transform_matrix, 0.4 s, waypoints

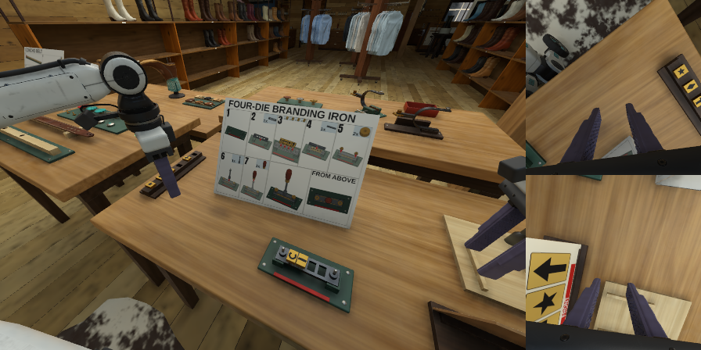R 449 -310 99, 0 0 -100, 100 -5 0, 45. L 422 361 114, 0 -1 -100, 58 82 -1, 44. Base. Head 18 39. Camera 151 26 443, 74 24 -63, 31 -95 0
right matrix: 0.046 0.999 -0.003 0.449 0.999 -0.046 0.002 -0.310 0.002 -0.003 -1.000 0.099; gripper: 0.045
left matrix: -0.817 0.577 0.000 0.422 0.577 0.817 -0.008 0.361 -0.005 -0.006 -1.000 0.114; gripper: 0.044
base: 0.000 0.000 0.000
head: 0.314 0.680

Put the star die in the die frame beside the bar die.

right matrix: 0.047 0.999 -0.003 0.450 0.999 -0.047 0.000 -0.309 0.000 -0.003 -1.000 0.099
left matrix: -0.992 0.122 0.001 0.475 0.122 0.992 0.003 0.513 -0.001 0.003 -1.000 0.069
